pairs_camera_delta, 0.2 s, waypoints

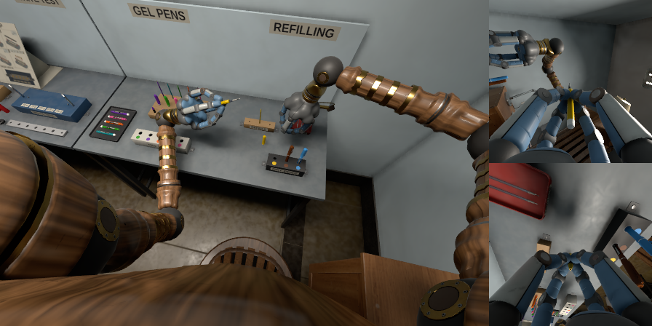R 178 -145 823, -23 43 88, -65 60 -46, 5, tips 0 -12 179, 13 0 178, 0 12 178, -12 0 179. L -85 -196 657, 84 -6 -54, -20 -96 -21, 7, tips 0 13 179, 13 0 179, -1 -14 179, -13 0 180. Camera 772, 0 -48 -88

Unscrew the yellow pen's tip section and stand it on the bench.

R: position x=+23 y=+14 z=+47 rotation rx=-3.1 ry=+12.8 rz=+6.6 grip=-5 thumb thumb_x=+0 thumb_y=+7 thumb_z=-4 index index_x=-10 index_y=+1 index_z=-5 middle middle_x=-1 middle_y=-9 middle_z=-5 ring ring_x=+10 ring_y=-1 ring_z=-5 | L: position x=+0 y=+0 z=+0 grip=-7 thumb thumb_x=-1 thumb_y=-6 thumb_z=-3 index index_x=-8 index_y=+0 index_z=-4 middle middle_x=-1 middle_y=+6 middle_z=-3 ring ring_x=+10 ring_y=+1 ring_z=-5
